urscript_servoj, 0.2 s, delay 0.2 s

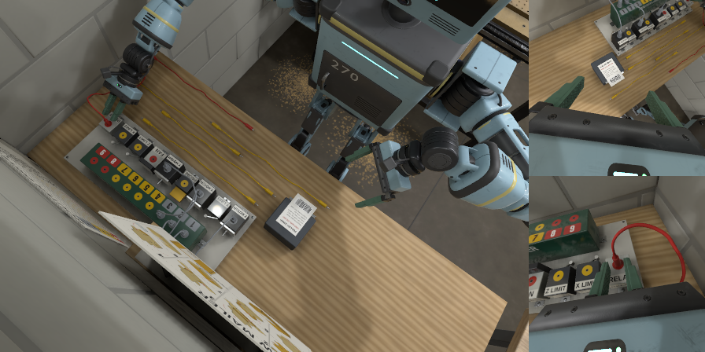R joints 83 73 -100 73 -88 6 0, 582 -595 77, 83 -1 -56, 0 -100 1, 25. L joints 111 60 -75 135 -89 72 -147, 385 153 331, 42 -42 -81, -72 -70 -1, 110. Torso joints 500. Base. Camera 775 92 1140, -30 -14 -94, -60 79 7
servoj([1.4489, 1.2739, -1.7377, 1.2722, -1.5314, 0.1026, -0.0019]) # right
rq_move(197) # right
servoj([1.9421, 1.0444, -1.3051, 2.3551, -1.5613, 1.2626, -2.5651]) # left
rq_move(0) # left
set_torso([0.500])
set_base([0.000, 0.000, 0.0000])

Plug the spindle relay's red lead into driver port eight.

servoj([1.5790, 1.4770, -1.6868, 1.5385, -1.7828, 0.3004, 0.2201]) # right
servoj([1.9358, 1.0454, -1.3092, 2.3538, -1.5649, 1.2583, -2.5677]) # left
set_torso([0.501])
set_base([0.000, 0.000, 0.0004])
